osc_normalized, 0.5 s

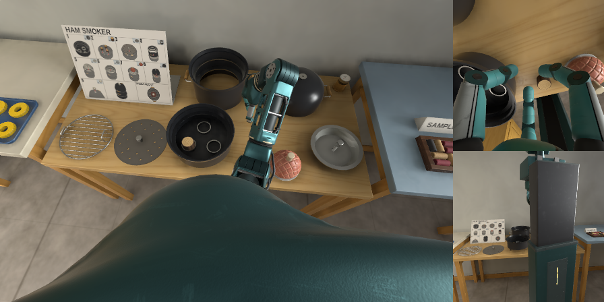R 529 -187 165, 0 0 -100, -90 -43 0, 36, tips 0 -27 153, 23 13 152, -23 13 152. Base. Camera 92 -11 776, 44 -8 -89, -17 -99 0

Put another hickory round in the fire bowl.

[-0.289, 0.043, -0.150, -0.023, -0.046, -0.035, 0.24, 0.000, -0.068, 0.000, 0.061, 0.039, -0.001, -0.063, 0.037, 0.000, 0.000, 0.000, 0.000]
